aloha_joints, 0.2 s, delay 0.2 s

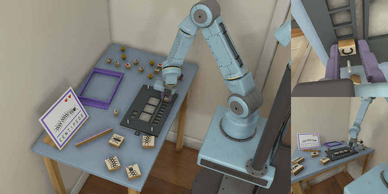R joints 24 34 18 135 -45 18 -65, 412 -57 32, 0 0 -100, 100 1 0, 28. Torso joints 461. Base. Camera 34 1140 1331, 27 -64 -72, -92 -39 0
[0.421, 0.595, 0.319, 2.359, -0.777, 0.316, -1.132, 0.39, 0.461, 0.000, 0.000, 0.000]

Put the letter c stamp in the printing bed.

[0.458, 0.565, 0.363, 2.363, -0.760, 0.354, -1.167, 0.39, 0.461, 0.000, 0.000, 0.000]
